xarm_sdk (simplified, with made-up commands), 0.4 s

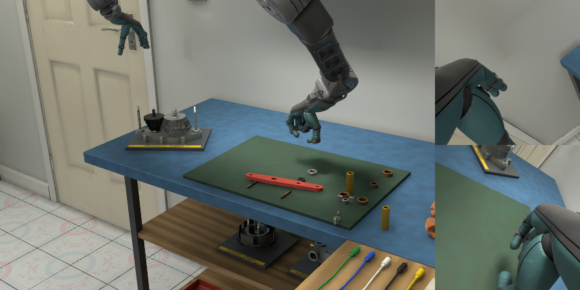R 345 -331 889, 0 0 -100, 4 100 0, 21, tips 17 22 106, 17 72 107, 6 44 74, -10 40 66. L 299 490 1012, 1 0 -100, -99 -17 -1, 96, tips 15 12 123, 21 -106 124, 4 -106 125, -13 -107 122. Base. Camera -648 -1366 1473, 53 76 -38, 81 -59 -5
right.set_servo_cartesian([344.8, -331.2, 889.0, 179.8, -0.1, 177.5])
right.set_gripper_position(182)
right.move_thumb(16.5, 22.3, 106.4)
right.move_index(16.6, 72.2, 107.3)
right.move_middle(6.2, 43.5, 74.0)
right.move_ring(-9.9, 40.4, 66.1)
left.set_servo_cartesian([299.2, 490.4, 1011.9, -179.6, 0.2, -80.2])
left.set_gripper_position(850)
left.move_thumb(15.1, 12.0, 123.1)
left.move_index(21.1, -105.7, 124.2)
left.move_middle(4.0, -106.2, 125.3)
left.move_ring(-12.5, -106.9, 121.5)
base.move(0.0, 0.0, 0.0)

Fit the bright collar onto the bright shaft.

right.set_servo_cartesian([362.3, -374.4, 848.0, 179.7, -0.1, 181.8])
right.set_gripper_position(183)
right.move_thumb(16.6, 22.1, 106.5)
right.move_index(16.3, 72.3, 107.3)
right.move_middle(6.2, 43.6, 73.8)
right.move_ring(-9.9, 40.4, 66.2)
left.set_servo_cartesian([299.2, 490.8, 1012.0, -179.6, 0.2, -80.2])
base.move(-0.1, 0.1, 0.0)
